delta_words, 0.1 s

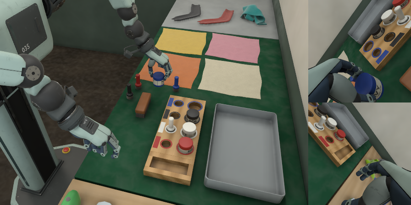R -140 541 429, -1 100 0, 97 1 -24, 55, tips 12 5 104, 20 73 105, 5 74 105, -8 34 55. L 16 591 830, 1 100 0, -96 0 27, 38, tips 13 -11 105, 20 -63 106, 5 -62 105, -8 -34 50. Base. Camera 681, 0 66 75, 100 1 0

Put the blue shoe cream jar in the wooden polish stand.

R right 0 open 1t500500500i500500500m500500500r500500499 L right 29 up 16 near 21 cw 1 close 15t502481497i499508499m500509498r500499499 B500500500
